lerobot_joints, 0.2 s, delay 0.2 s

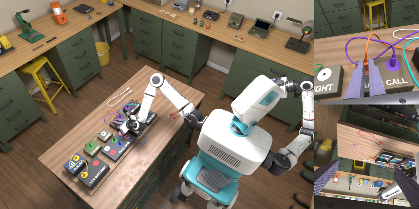R joints 85 20 -33 95 111 -96 -17, 382 16 380, -15 78 -61, -98 -19 0, 128. L joints 152 66 68 121 148 76 -131, -130 726 72, -1 85 -52, 100 1 -1, 9. Torso joints 359. Base. Camera -679 -2 1325, 52 36 -77, 58 -82 1
{"right_j1.pos": 84.8, "right_j2.pos": 19.8, "right_j3.pos": -33.2, "right_j4.pos": 94.6, "right_j5.pos": 111.2, "right_j6.pos": -96.4, "right_j7.pos": -16.6, "right_grip.pos": 100, "left_j1.pos": 151.7, "left_j2.pos": 65.8, "left_j3.pos": 67.5, "left_j4.pos": 120.7, "left_j5.pos": 147.7, "left_j6.pos": 76.3, "left_j7.pos": -131.4, "left_grip.pos": 7, "t1.pos": 359.0, "forward.pos": 0.0, "left.pos": 0.0, "turn_left.pos": 0.0}

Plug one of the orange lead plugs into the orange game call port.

{"right_j1.pos": 85.0, "right_j2.pos": 19.7, "right_j3.pos": -33.2, "right_j4.pos": 94.4, "right_j5.pos": 111.3, "right_j6.pos": -96.5, "right_j7.pos": -16.6, "right_grip.pos": 100, "left_j1.pos": 151.2, "left_j2.pos": 65.1, "left_j3.pos": 67.3, "left_j4.pos": 121.6, "left_j5.pos": 147.3, "left_j6.pos": 77.0, "left_j7.pos": -131.0, "left_grip.pos": 22, "t1.pos": 358.4, "forward.pos": 0.0, "left.pos": 0.0, "turn_left.pos": 0.0}
